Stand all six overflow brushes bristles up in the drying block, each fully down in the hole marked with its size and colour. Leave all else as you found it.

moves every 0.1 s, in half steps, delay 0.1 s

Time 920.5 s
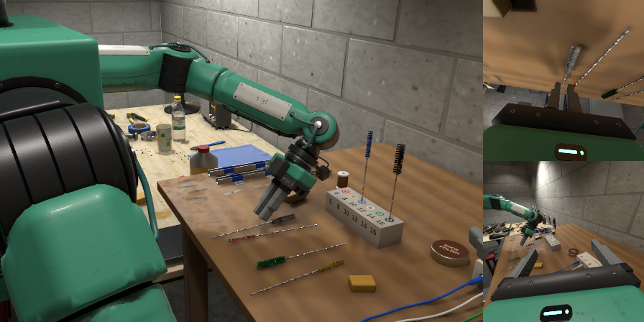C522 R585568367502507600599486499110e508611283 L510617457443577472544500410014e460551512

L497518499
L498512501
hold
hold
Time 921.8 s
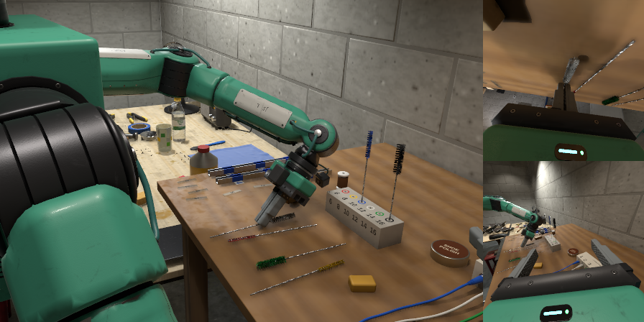C522 R585568367502507600599486499110e508611283 L510618457443577473544501410002e460551511

L506422499e503458501
Re504500502 L515404498e511446496
L528394497501500495500
L542398496509500480500
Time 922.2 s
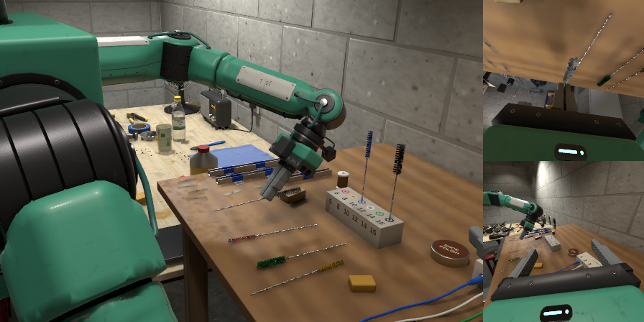C522 R585568367502507600599486499110e508611283 L514599456444579473544500410002e461540511

L551406495516500465500
L548430495520500455500
L546448496522500452500
L547460497525500448500e490444499
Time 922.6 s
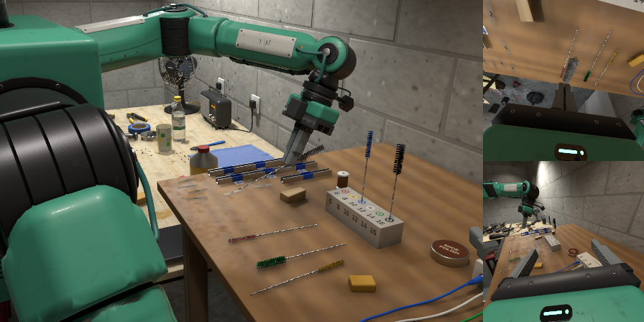C522 R585568367502507600599486499110e508611283 L525583455471595486544500410002e461526511

L550468498525500448500e491446496
L553474499525500448500
L556478500525500448500
L556484500523502449500
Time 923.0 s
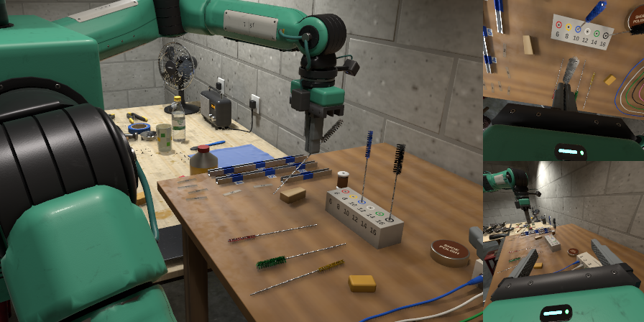C522 R585568367502507600599486499110e508611283 L537578455510599505544501410002e459516510

L556488500522502447500
L555494502524500446500
L556496504525500448500
L559502505524500451500
